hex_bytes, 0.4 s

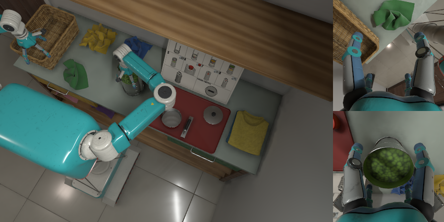R -201 1188 638, 1 100 1, -36 -1 93, 126, tips 0 -73 123, 73 0 123, 0 73 123, -73 0 123. L -652 1056 706, 0 100 -1, 92 0 -40, 126, tips 0 73 123, 73 0 123, 0 -73 123, -73 0 123. Base. Camera 1330, 0 94 34, 100 0 0

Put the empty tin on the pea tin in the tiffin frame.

7EC80652B81A80D81B000800800800800800800800800800800800800800800800800800800000800800800800800800800800800800800800800800800
